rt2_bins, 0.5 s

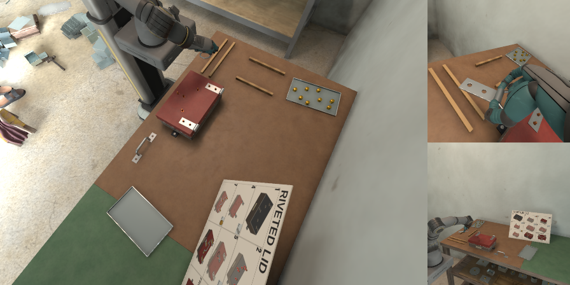R 396 -59 131, -13 35 -93, 93 37 0, 11, tips 15 23 90, 15 56 91, 5 38 53. Base. Camera 723 -528 702, -19 29 -94, 85 52 -1

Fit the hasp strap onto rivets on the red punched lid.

0 119 90 138 128 128 22 255 128 128 128 128 128 128 128 128 128 128 128 128
